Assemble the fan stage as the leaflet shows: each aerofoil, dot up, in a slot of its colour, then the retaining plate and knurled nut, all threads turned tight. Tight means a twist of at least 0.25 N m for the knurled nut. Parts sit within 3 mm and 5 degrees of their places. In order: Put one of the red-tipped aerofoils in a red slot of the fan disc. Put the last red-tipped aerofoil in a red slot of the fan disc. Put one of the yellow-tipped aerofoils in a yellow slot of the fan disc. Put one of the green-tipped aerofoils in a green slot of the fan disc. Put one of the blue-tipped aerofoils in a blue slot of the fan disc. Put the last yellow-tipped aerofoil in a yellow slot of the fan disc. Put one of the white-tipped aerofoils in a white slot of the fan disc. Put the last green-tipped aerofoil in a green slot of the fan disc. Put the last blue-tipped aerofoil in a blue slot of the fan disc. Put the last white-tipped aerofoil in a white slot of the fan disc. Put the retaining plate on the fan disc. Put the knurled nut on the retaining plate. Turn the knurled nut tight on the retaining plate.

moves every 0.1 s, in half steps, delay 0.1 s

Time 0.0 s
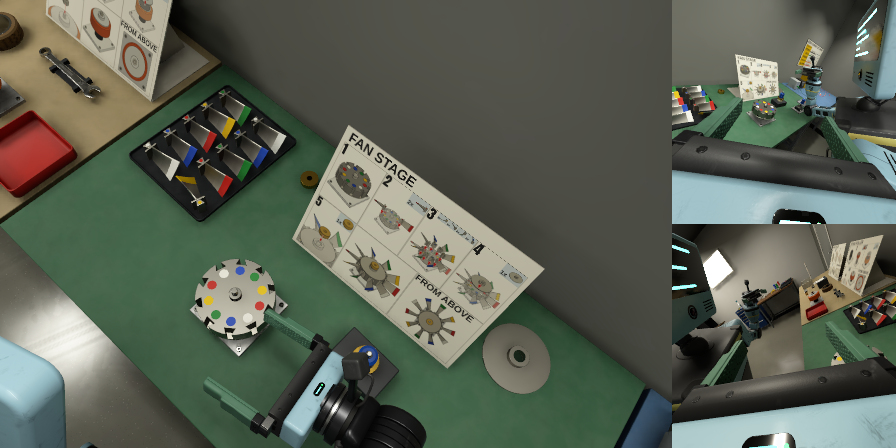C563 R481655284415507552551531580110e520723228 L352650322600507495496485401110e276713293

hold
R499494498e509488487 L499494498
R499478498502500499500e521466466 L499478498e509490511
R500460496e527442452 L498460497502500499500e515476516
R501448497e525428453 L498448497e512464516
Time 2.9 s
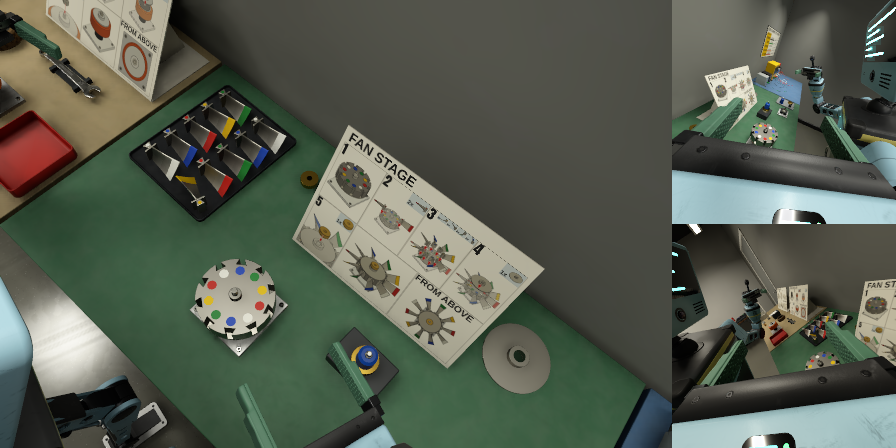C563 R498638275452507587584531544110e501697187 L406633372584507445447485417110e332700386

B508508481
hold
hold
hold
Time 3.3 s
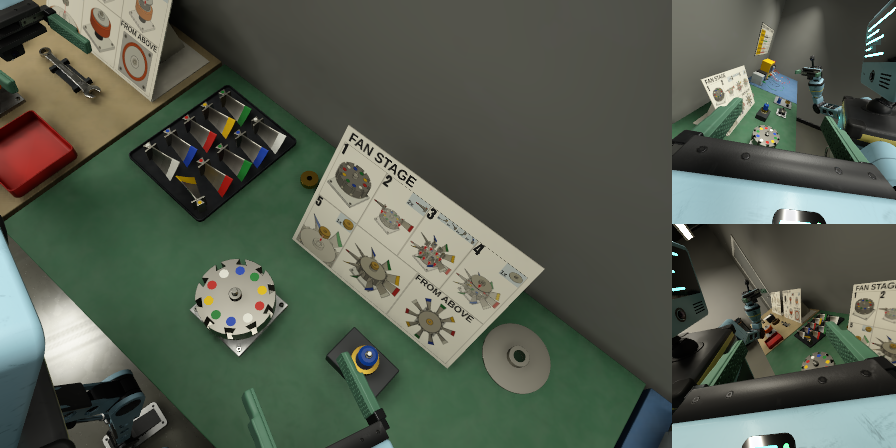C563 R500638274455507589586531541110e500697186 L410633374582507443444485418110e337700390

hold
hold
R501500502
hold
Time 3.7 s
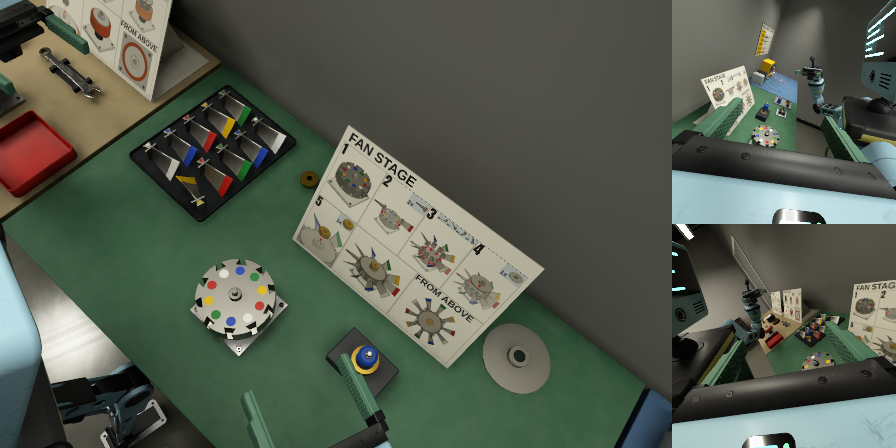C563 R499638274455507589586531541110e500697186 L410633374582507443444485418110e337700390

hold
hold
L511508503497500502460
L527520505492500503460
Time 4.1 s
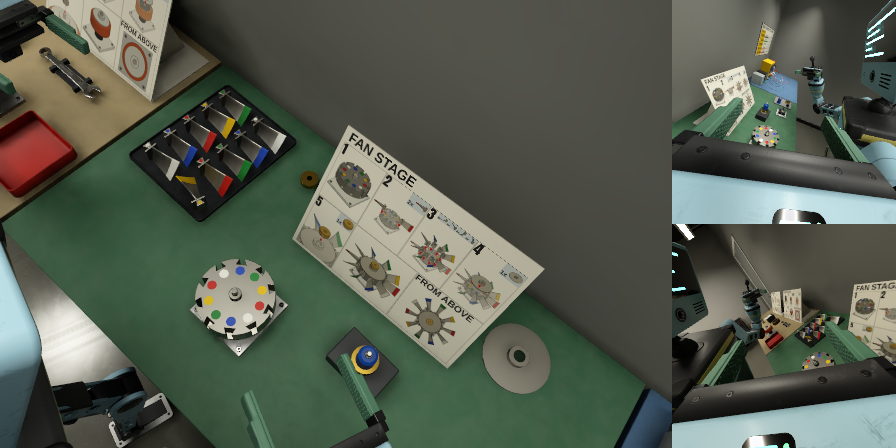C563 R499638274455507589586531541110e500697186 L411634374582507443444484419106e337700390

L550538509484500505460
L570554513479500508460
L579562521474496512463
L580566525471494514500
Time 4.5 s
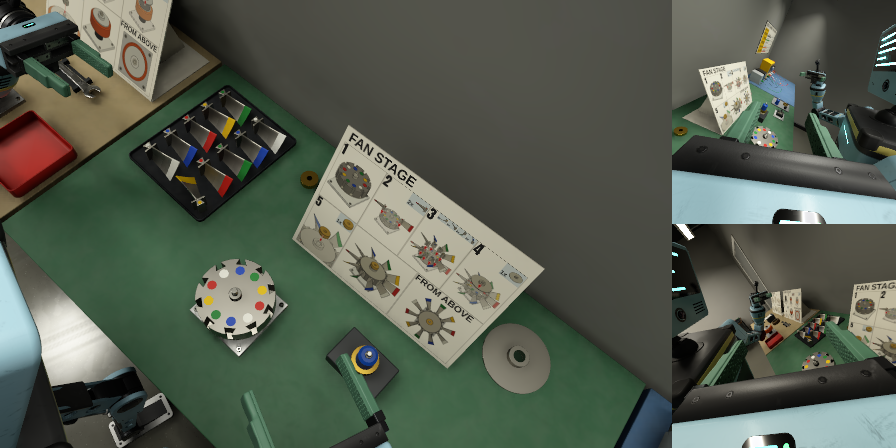C563 R499638274455507589586531541110e500697186 L424644377582503443446469422049e338704388

L579566531471490518500
L577566536471486521500
L572566542471482525500
L568568547470478528500
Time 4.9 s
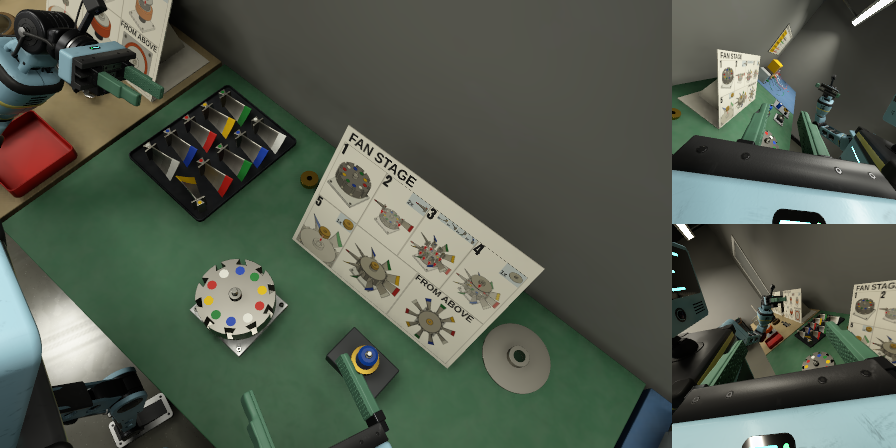C563 R499638274455507589586531541110e500697186 L441658384586504449459445427040e338704388

L561566552471474533500
L554562556470472535500
L546560558472470539500
L539558558473468540500
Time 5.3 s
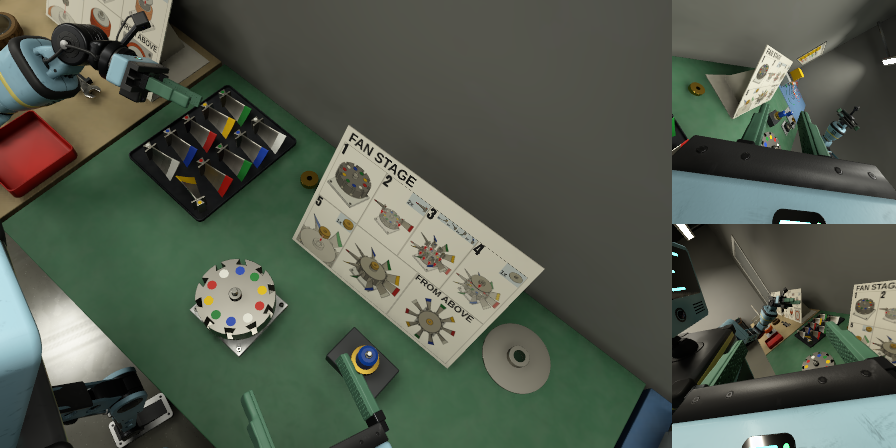C563 R499638274455507589586531541110e500697186 L453672395592518464490423437040e336694393

L530554559474466542500
L523552559476464544500e503424527
L514548560476462544500
L507546557478460544500
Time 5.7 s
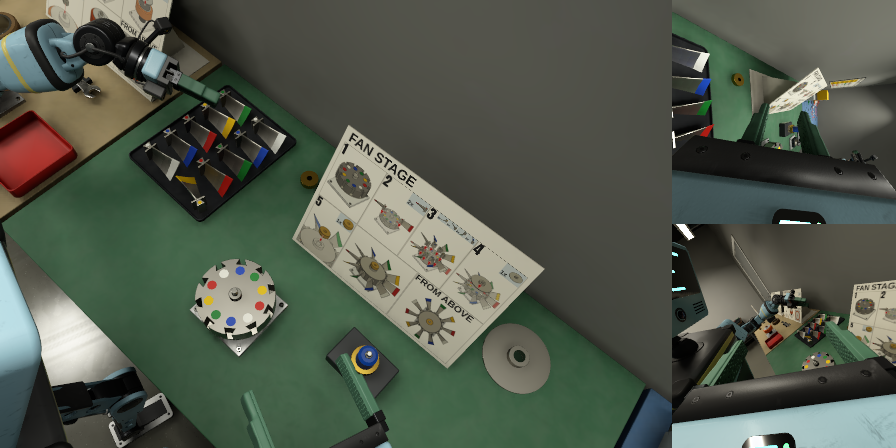C563 R499638274455507589586531541110e500697186 L459683407589542481530416455040e338679399

L501544554479462546500
L498544549479462546500
L494544544479460546500
L488542538479460546500
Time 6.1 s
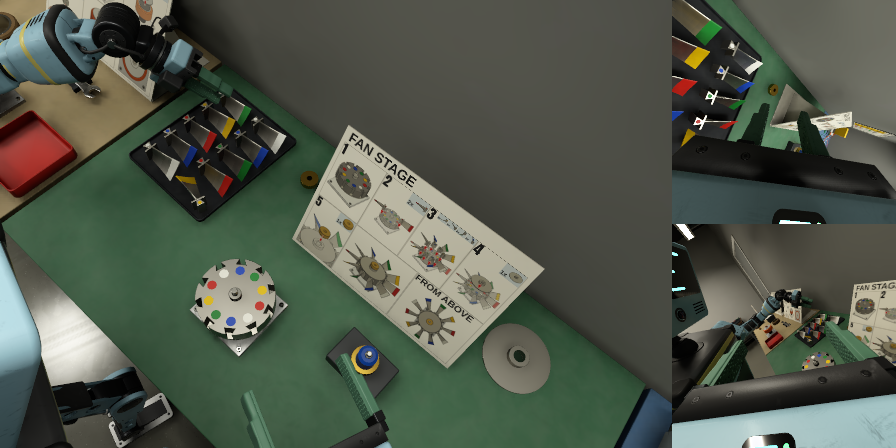C563 R499638274455507589586531541110e500697186 L459693417573568496566428481040e347679402

L485540533481460545500
L482540528482460547500
L478542518482458547500
L476542510484458546500
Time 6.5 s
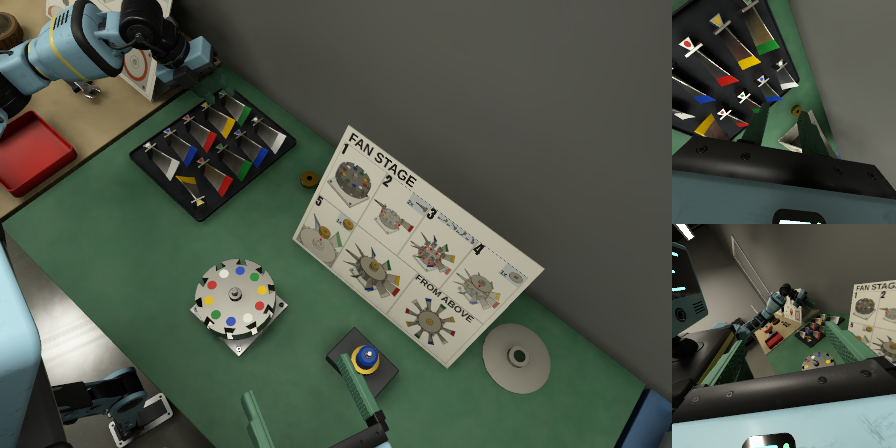C563 R499638274455507589586531541110e500697186 L455702424546589503588454513040e360681403

L473542498484456543500
L473544487483456541500
L473548468486454537500
L476552451488454534500e522508498
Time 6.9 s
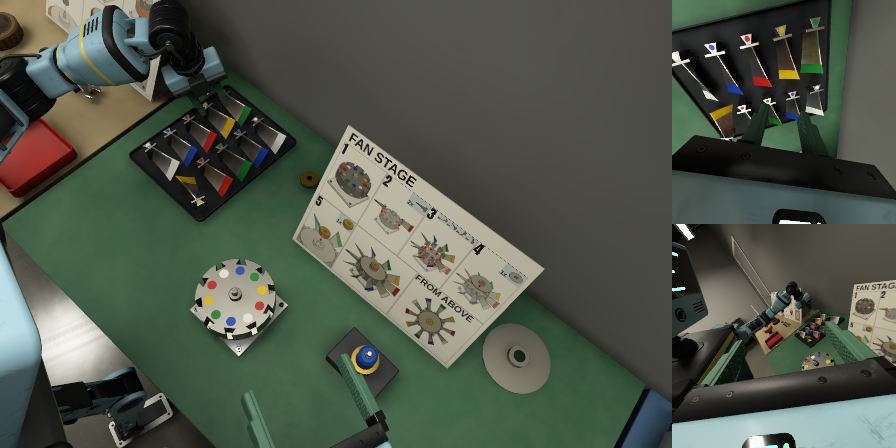C563 R499638274455507589586531541110e500697186 L450711421516599502587485547040e370682403

L481554432491458527500e511506498
L487552423495462518500e502514496
L492544427499470510500
L495536439500480504500
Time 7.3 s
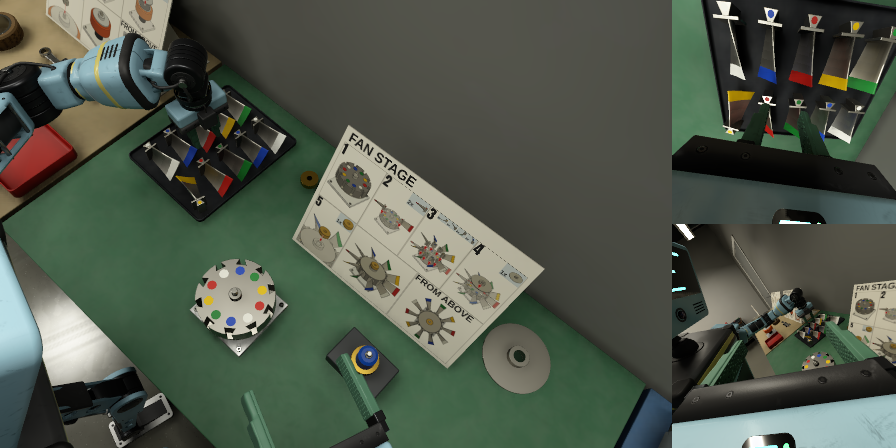C563 R499638274455507589586531541110e500697186 L446722406501600500572499569040e371685402

L499520461500488500500
L501510478
L502504492
hold
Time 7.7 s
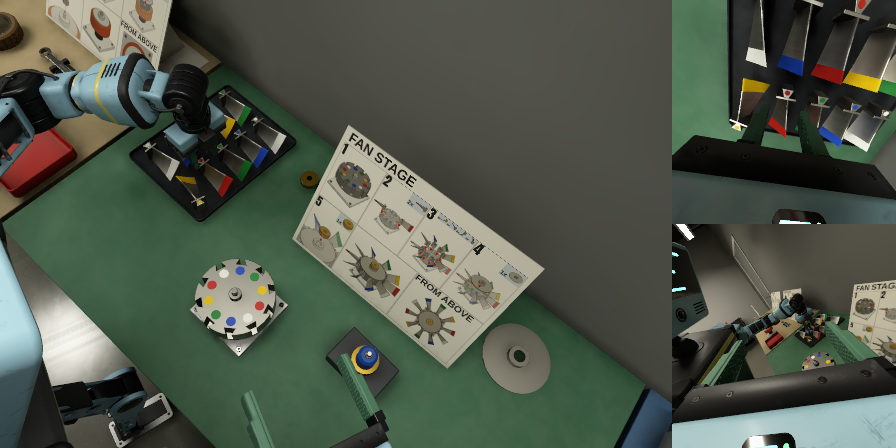C563 R499638274455507589586531541110e500697186 L446725400500600501568499573040e370687401

L500500500
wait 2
L500506500
L499514503498498501500
L499528506
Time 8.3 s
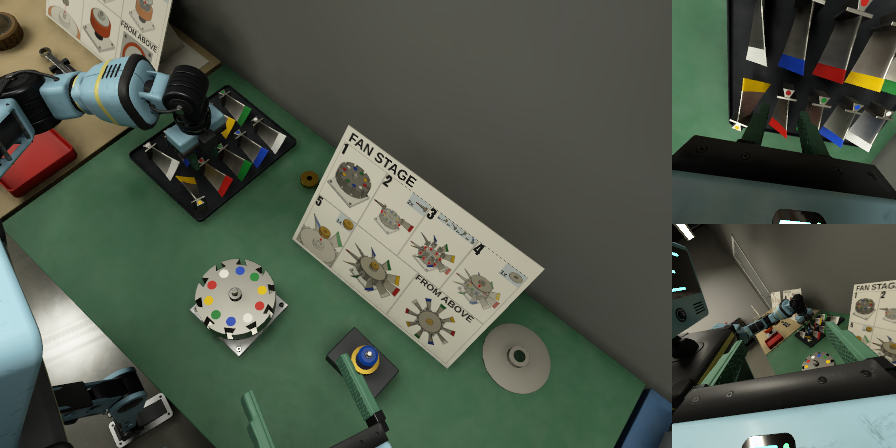C563 R499638274455507589586531541110e500697186 L446727400500600500568500574040e370687401

L499540506498498501500
L497546502
L498544501
L500532500
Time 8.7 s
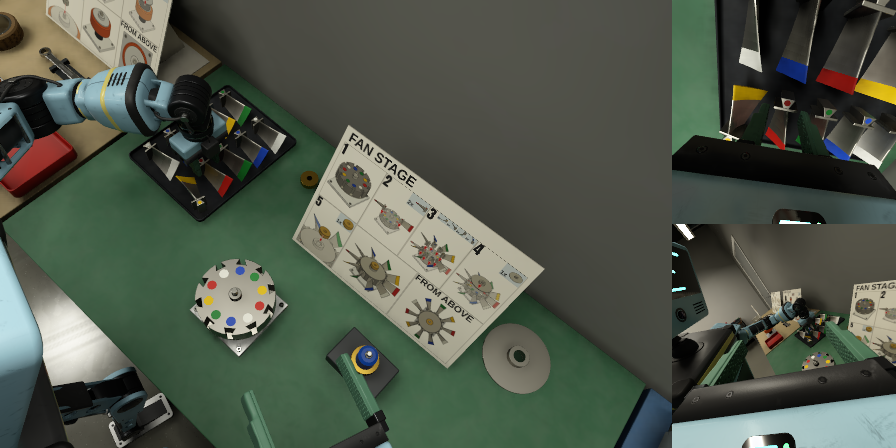C563 R499638274455507589586531541110e500697186 L446736401500600499567501574040e369690400

L500518500
hold
hold
L500500500500500500460
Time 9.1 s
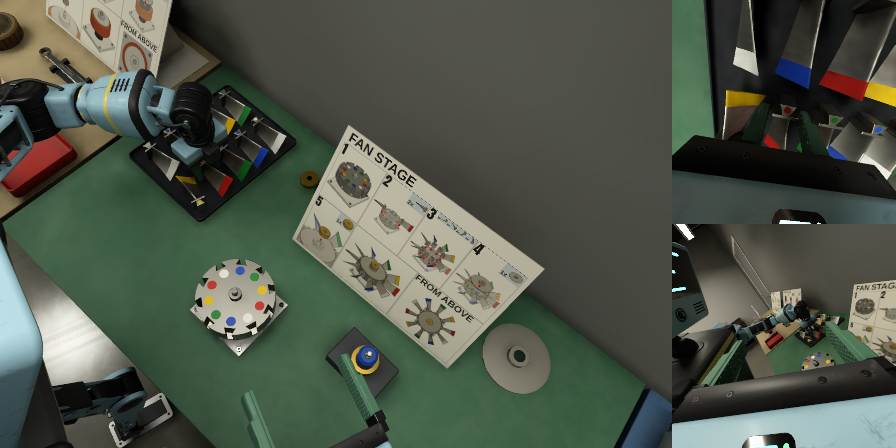C563 R499638274455507589586531541110e500697186 L446738401500600499567501574040e369691400

hold
hold
hold
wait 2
L500486500
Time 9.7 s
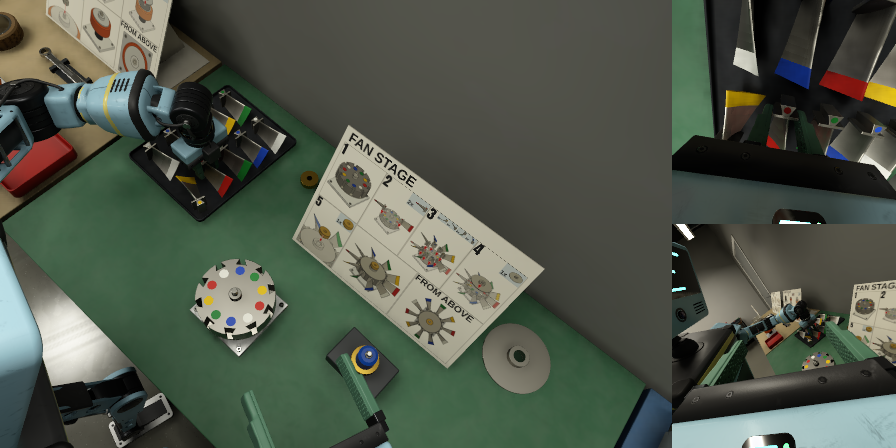C563 R499638274455507589586531541110e500697186 L446738401500600499567501574031e369691400

L500468500500502500500
L501436497500510500500
L501412487500524500500
L505412466500546500500e513452513
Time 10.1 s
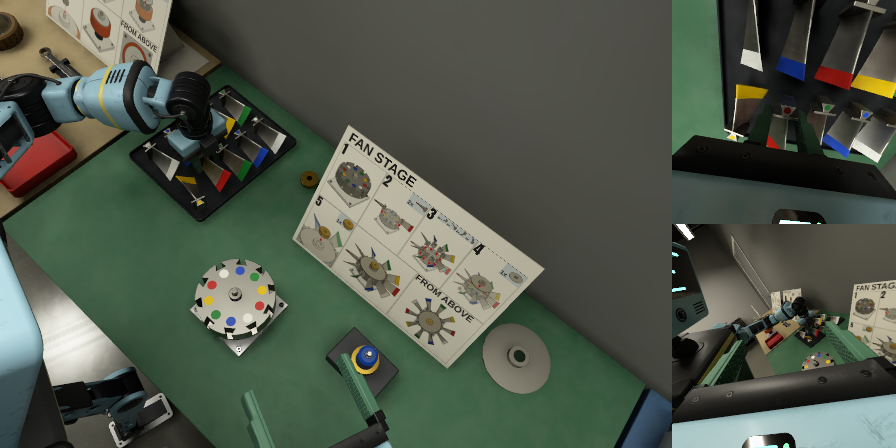C563 R499638274455507589586531541110e500697186 L446726400500600499573501568031e370687401

L505428445498568501500e514444515
L506446430498582501500e513446513
L506462423498588501500e523464507
L505472421497590499500e524468504
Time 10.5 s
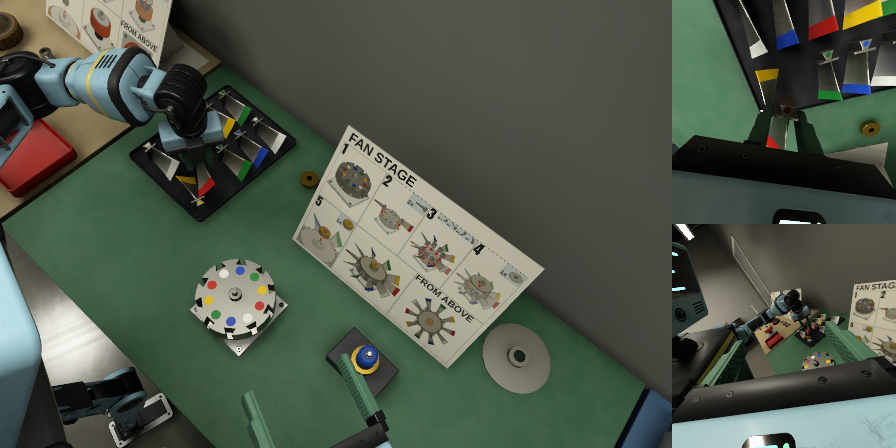C563 R499638274455507589586531541110e500697186 L447713386499600500599501517031e374677404

L505482421497592499500e529476501
L506488423499594498500
L508494422500596500500e537488495
L506496423498596501500e539486494
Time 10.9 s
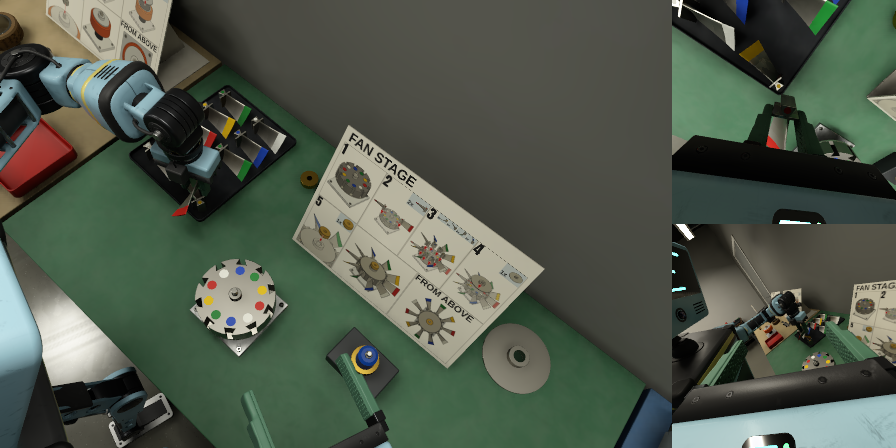C563 R499638274455507589586531541110e500697186 L448711369499600501586501449031e381673404

L506498423497594499500e542494492
L507502420497594499500e547504489
L507500420500594500500e554486488
L507496418500590500500e557480485
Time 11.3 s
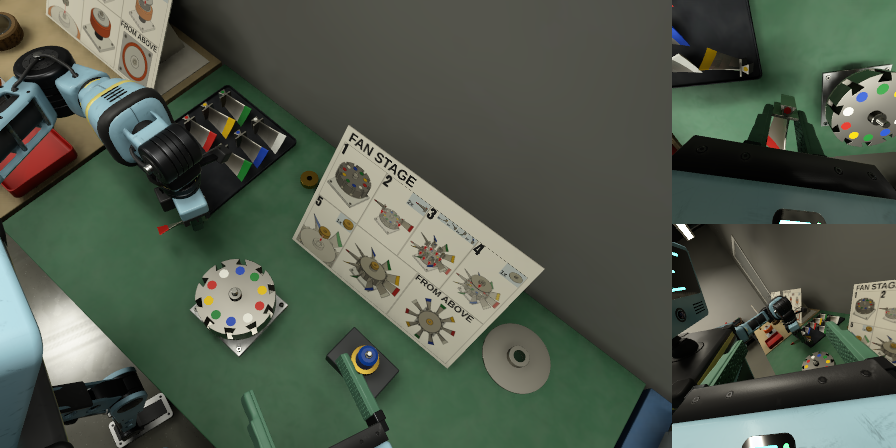C563 R499638274455507589586531541110e500697186 L449711352499600501532501405031e391671401

L507500413497586499500e562492478
L507504413497578499500
L506508423500566500500
L504514446500544500500
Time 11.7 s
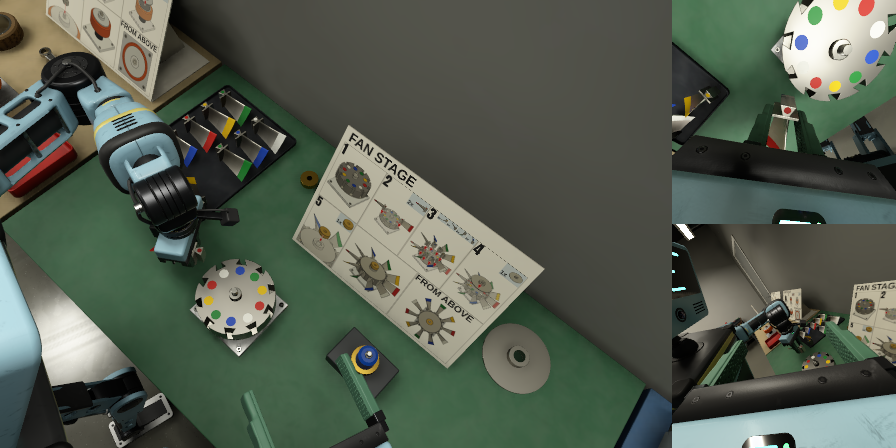C563 R499638274455507589586531541110e500697186 L450712334500600501474501403031e405671395

L501516468497524499500
L499514487497512499500
hold
L500502500
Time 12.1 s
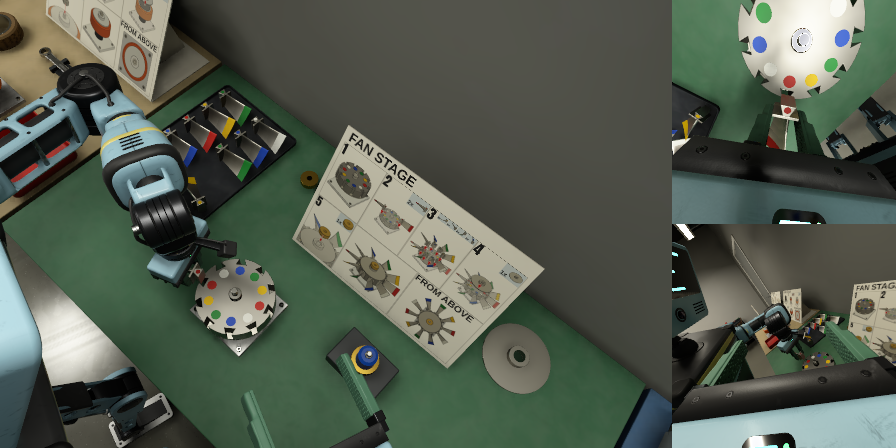C563 R499638274455507589586531541110e500697186 L450714330500600500463500407031e407673394

L502500499500500500500
hold
hold
L501500502
L503504501502502499500
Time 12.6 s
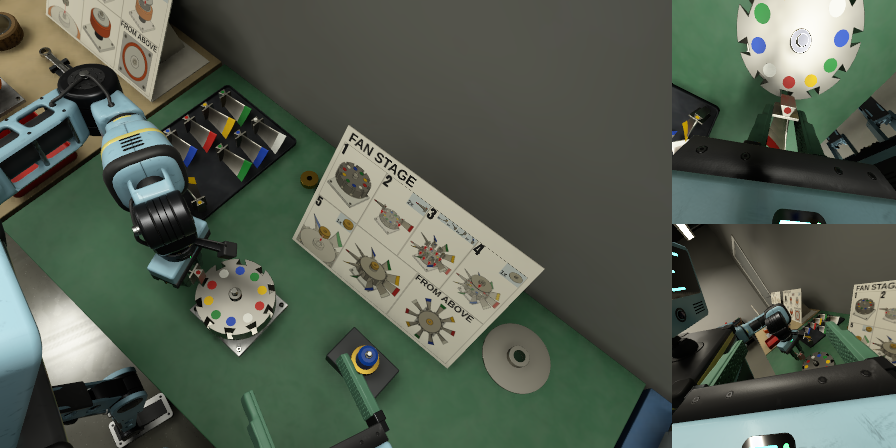C563 R499638274455507589586531541110e500697186 L450714330500600500463500407031e407673394

L503508501
L503510501
L501510502
L500512500
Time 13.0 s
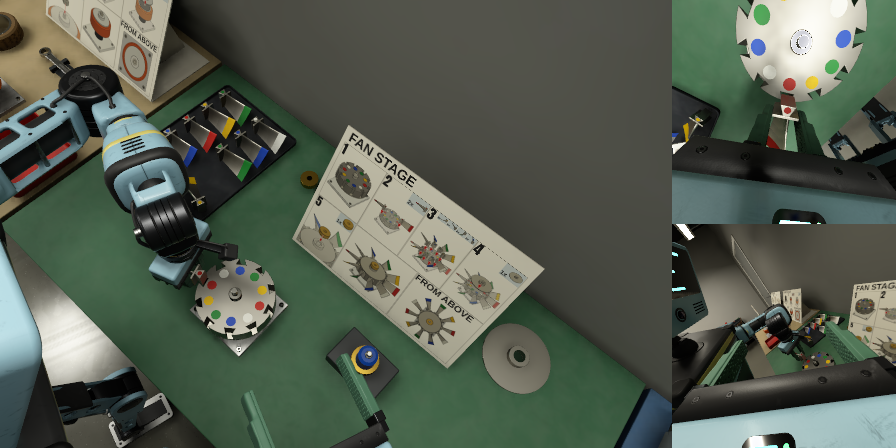C563 R499638274455507589586531541110e500697186 L451716330500600501462501408031e407674394

L500510500
L500508500
L500508500
L500512500
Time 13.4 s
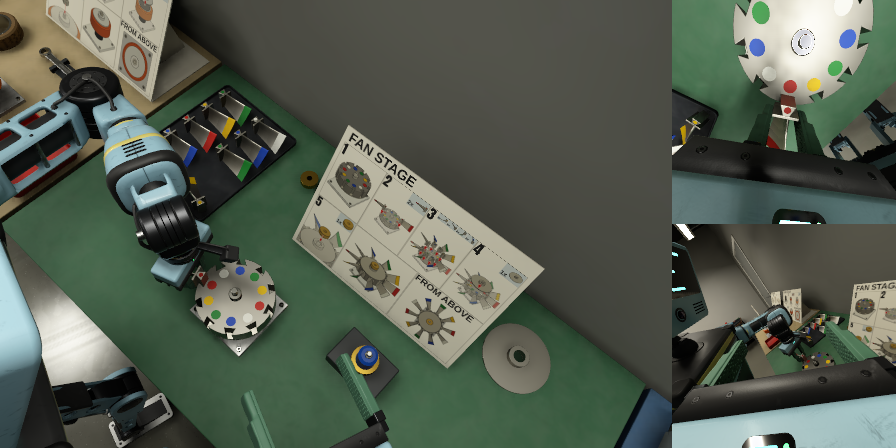C563 R499638274455507589586531541110e500697186 L451718330500600500462501408031e407675394

L500516500
L500514500
L500510500
L500510500
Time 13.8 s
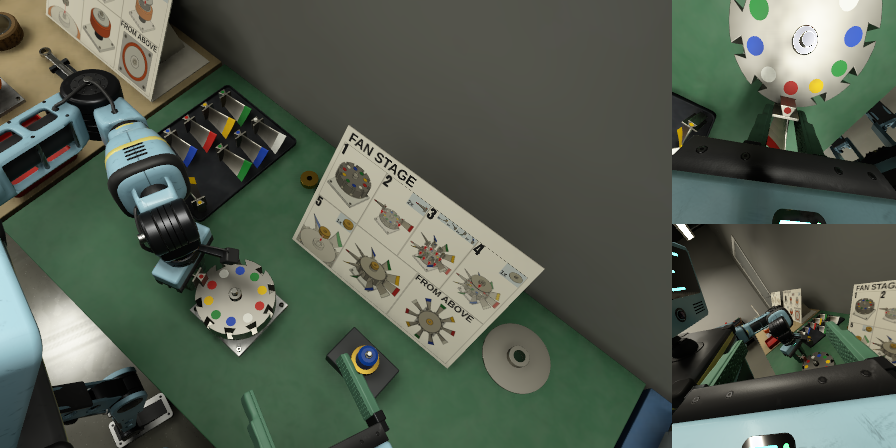C563 R500638274455507589586531541110e500697186 L451721330500600501462501408031e407676393

L500510500
L500510500
L500512500
L500512500
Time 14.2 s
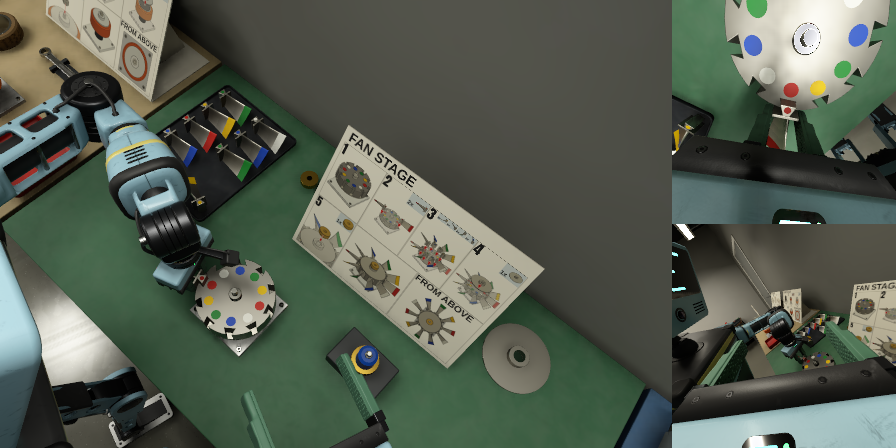C563 R499638274455507589586531541110e500697186 L451723330500600500462501408031e406678393

L500512500
L500512500
L500510500
L500510500
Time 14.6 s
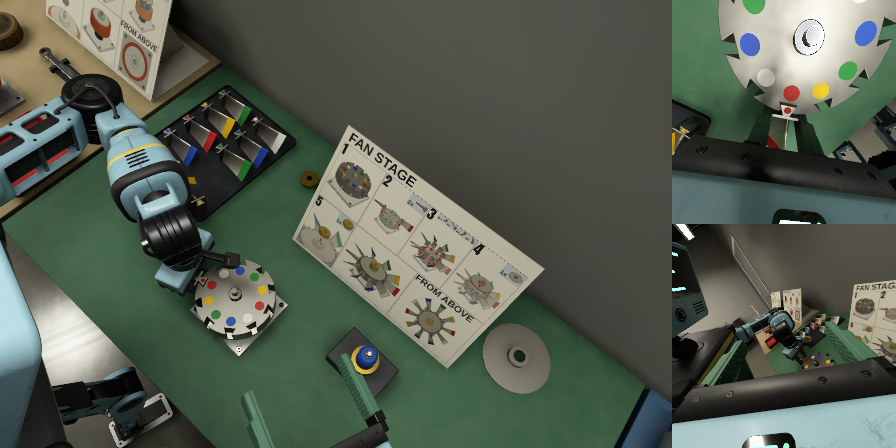C563 R499638274455507589586531541110e500697186 L451726330500600500462501408031e406679393

hold
hold
hold
L500502500500500500510
L500502500500500500509
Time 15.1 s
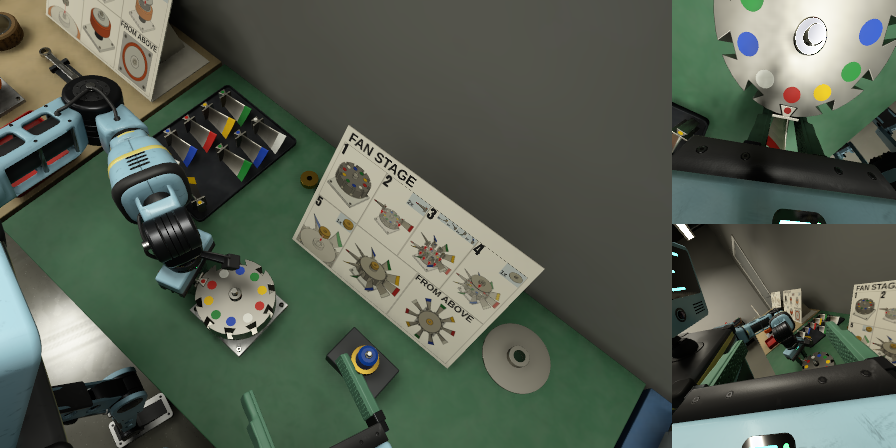C563 R499638274455507589586531541110e500697186 L451727330501600500462501408031e406680393

hold
hold
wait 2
L500486500
L500472504500498500500
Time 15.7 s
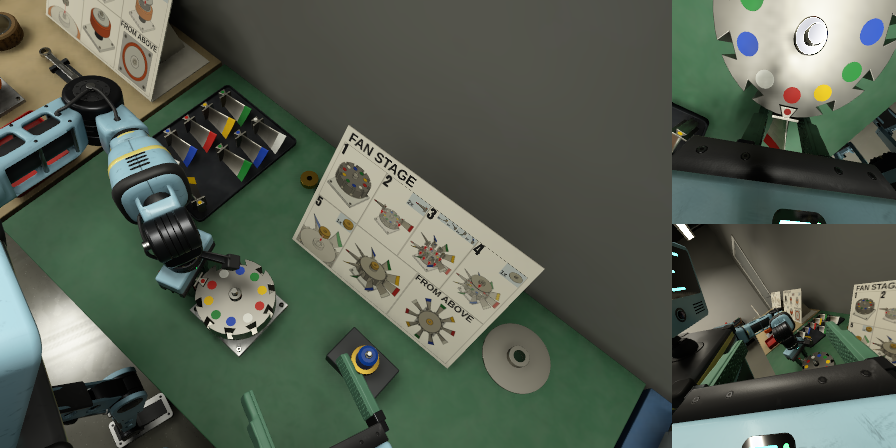C563 R499638274455507589586531541110e500697186 L450727330500600500462501408040e406679393

L498450520500490500500
L492440540501476502500
L489458569501460502500
L484484591500446500500e425480535
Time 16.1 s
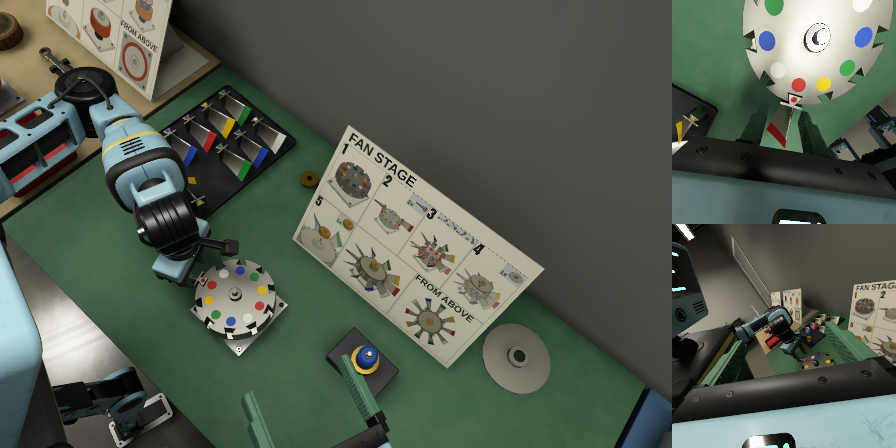C563 R499638273455507589586531541110e500697186 L450716336500600501473501404040e400674397

L481500597500438500500e417486533
L483500596500432500500
L485500592501428502500
L484500591501424502500
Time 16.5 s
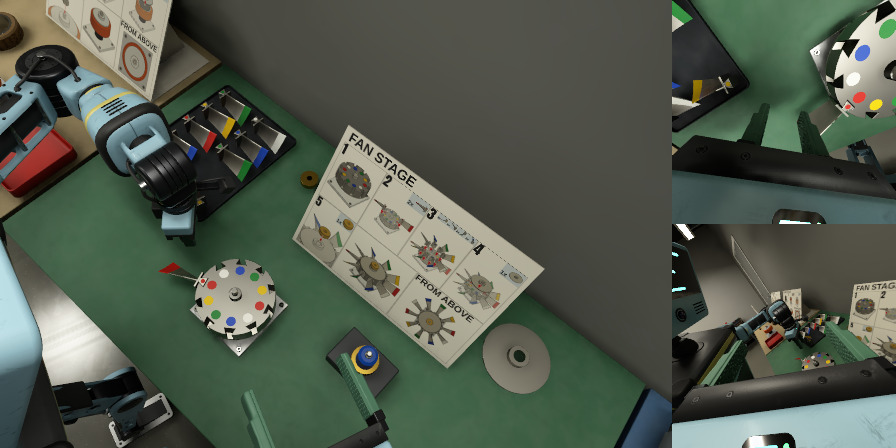C563 R499638274455507589586531541110e500697186 L446716357500600500521500402040e383671403

L483500589502422499500
L484500588502422499500
L484500588500422500500
L484500588501420502500
